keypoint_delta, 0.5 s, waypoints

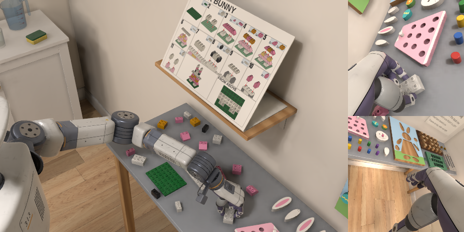R -27 917 373, 0 100 0, 100 0 6, 96, tips 15 -12 123, 21 106 124, 4 106 125, -13 107 122, -28 104 102. L 180 1121 774, 0 100 0, -97 0 23, 15, tips 15 -25 124, 15 -66 125, 6 -44 72, -10 -40 64, -21 -39 58. Base. Camera 1944, 0 66 75, 100 0 0

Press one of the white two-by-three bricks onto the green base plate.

R500500500 L500499500514500496485499503t502475492i503521492m500500495r500500495l501499496 B500500500
